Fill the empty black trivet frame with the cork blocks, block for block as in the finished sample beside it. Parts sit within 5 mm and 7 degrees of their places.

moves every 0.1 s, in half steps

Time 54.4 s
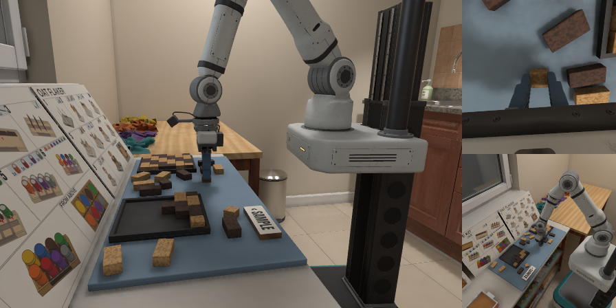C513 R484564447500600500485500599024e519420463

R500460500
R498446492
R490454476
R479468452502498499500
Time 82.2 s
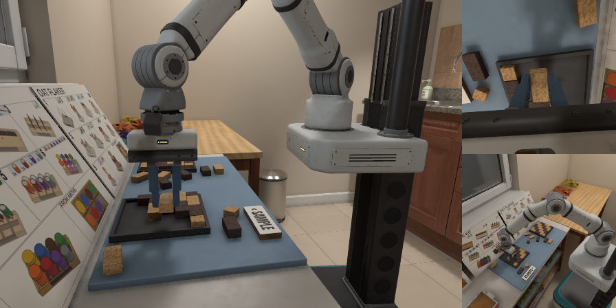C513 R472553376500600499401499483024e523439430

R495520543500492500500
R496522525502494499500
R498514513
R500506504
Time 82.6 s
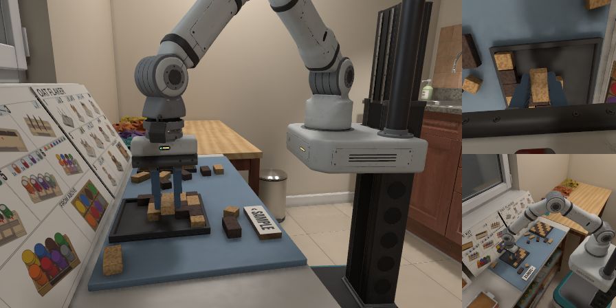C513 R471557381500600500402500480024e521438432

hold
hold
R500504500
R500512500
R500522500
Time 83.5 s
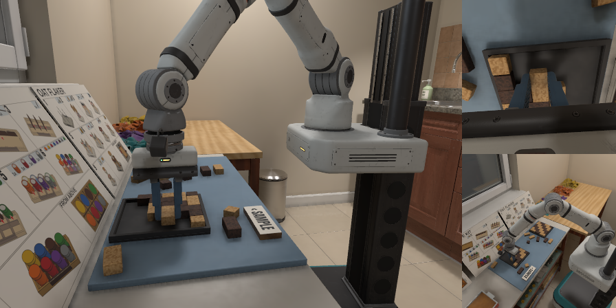C513 R471562381500600500402500479024e520441430

hold
hold
R500500500500500500510
R500500500500500500507
hold
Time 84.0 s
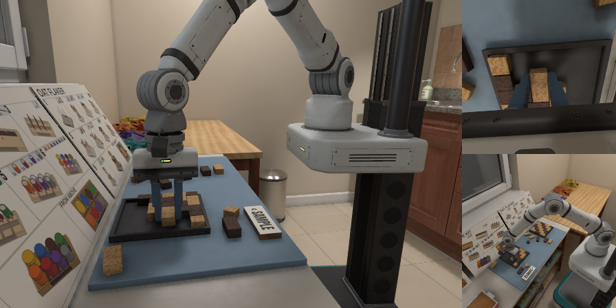C513 R471563381500600499402500479030e520441430

hold
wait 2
R500488500
R500466500
R498454508500504500500
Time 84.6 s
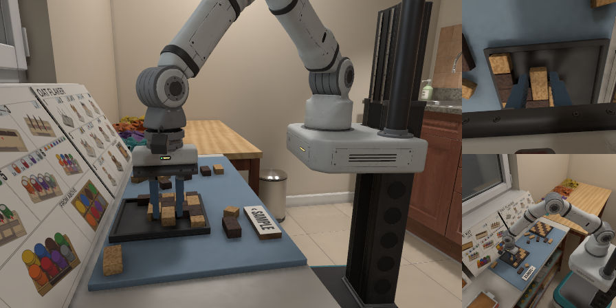C513 R471560381500600499402500479031e521440431

R493460527500510500500
R485474553500514500500
R479482578500516500500
R473488592502516499500
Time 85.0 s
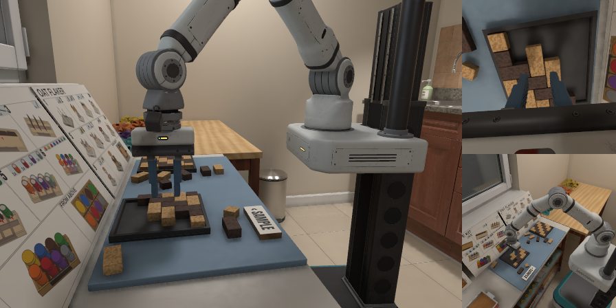C513 R469554390499600499401499488031e521433438

R473494600502518499500
R471500601500518500500
R471500601500518500500
R472500602500518500500
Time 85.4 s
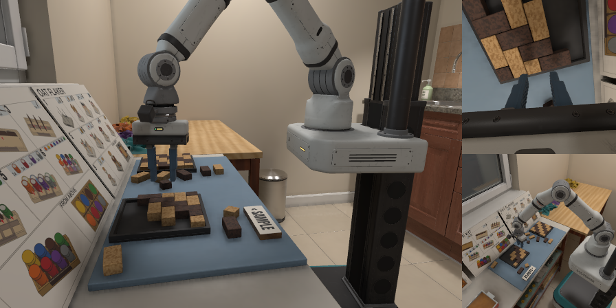C513 R463553411500600499400500500031e517428448

R472500602503518501500
R471500603503518501500
R470500602500516500500
R472506593500516500500
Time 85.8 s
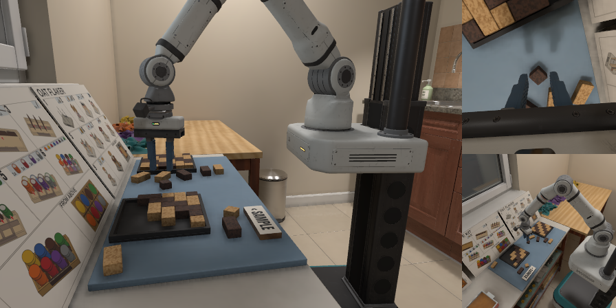C513 R457553432500600500401500513031e514426459

R478514580501518502500
R485524560503516501500
R488530539500512500500
R493526520500508500500
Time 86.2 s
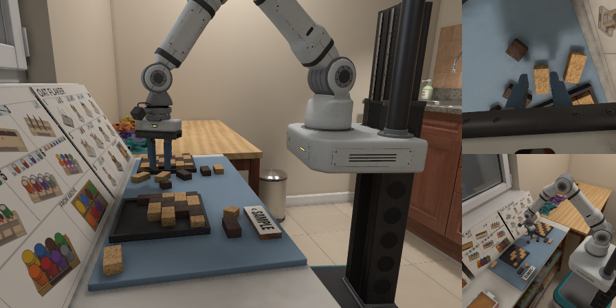C513 R453557445499600500403500523031e510427466

R498514508
hold
hold
hold
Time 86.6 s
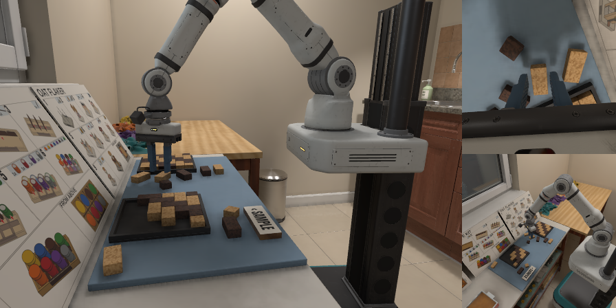C513 R453559446499600500403499525031e509428466

R500512500
R500522500
R500524500
R500514500
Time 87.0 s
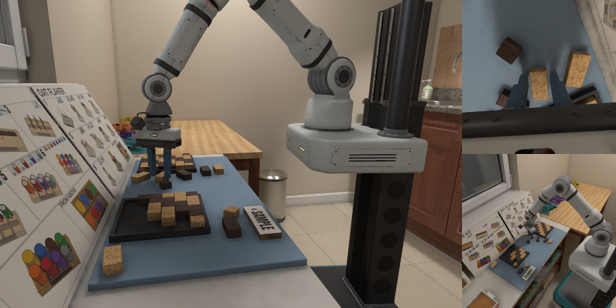C513 R453563446499600500403500525031e507430465

R500506500500498500500
hold
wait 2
R502500499500500500469
hold
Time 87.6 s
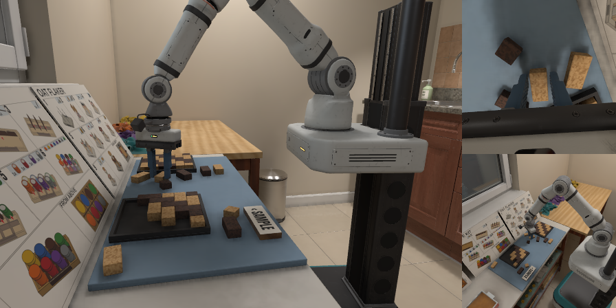C513 R453564446499600500403500524031e506431465

hold
hold
hold
hold
R500484500
